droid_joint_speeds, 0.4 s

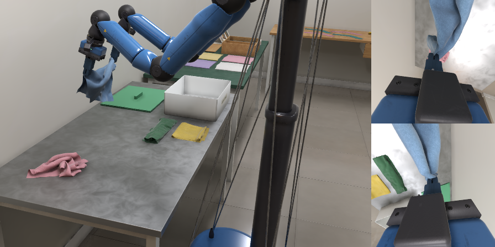R joints -10 35 90 -3 -107 -81, 665 -131 1163, 31 0 -95, 95 0 31, 2. L joints -11 35 89 -4 -107 -81, 666 109 1165, 31 1 -95, -95 1 -31, 2. Torso joints 841. Base. Camera -161 1522 1612, 25 -89 -38, -96 -29 4

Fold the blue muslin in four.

[0.08, 0.03, -0.12, 0.06, 0.07, -0.04, 1.00, -0.06, 0.07, -0.17, -0.04, 0.07, 0.04, 1.00, 0.000, -0.095, 0.122, -0.006]
